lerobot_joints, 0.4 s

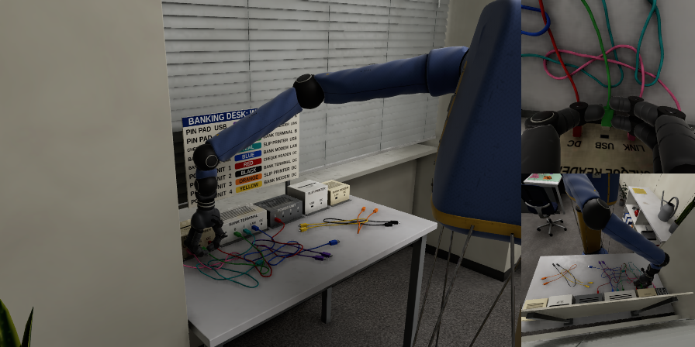R joints 83 9 -116 64 -60 1 79, 904 -6 26, 8 0 -100, 36 93 2, 7, tips 0 -17 158, 15 11 159, -15 16 159. Torso joints 860. Camera 118 1081 721, 44 -85 -29, -89 -45 -2
{"j1.pos": 82.8, "j2.pos": 9.1, "j3.pos": -116.2, "j4.pos": 63.9, "j5.pos": -60.0, "j6.pos": 1.0, "j7.pos": 78.9, "grip.pos": 5, "thumb_x.pos": 0.0, "thumb_y.pos": -16.8, "thumb_z.pos": 158.1, "index_x.pos": 15.2, "index_y.pos": 10.8, "index_z.pos": 159.0, "middle_x.pos": -15.2, "middle_y.pos": 15.6, "middle_z.pos": 159.3, "t1.pos": 859.6}

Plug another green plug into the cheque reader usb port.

{"j1.pos": 82.3, "j2.pos": 8.6, "j3.pos": -115.9, "j4.pos": 59.3, "j5.pos": -60.6, "j6.pos": 5.4, "j7.pos": 76.1, "grip.pos": 0, "thumb_x.pos": 0.0, "thumb_y.pos": -3.1, "thumb_z.pos": 150.1, "index_x.pos": 15.2, "index_y.pos": 0.8, "index_z.pos": 153.7, "middle_x.pos": -15.2, "middle_y.pos": 4.2, "middle_z.pos": 153.9, "t1.pos": 859.1}
